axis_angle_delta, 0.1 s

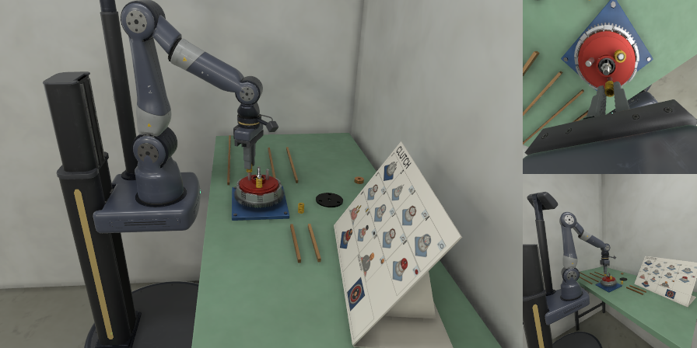R 348 -57 133, -1 0 -100, -41 -91 1, 17. Base. Camera 323 -1191 653, 5 90 -44, 100 -5 0

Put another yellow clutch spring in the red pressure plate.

position: -0.1 0.0 -0.5; gripper: 0.0
base: 0.0 0.0 0.0
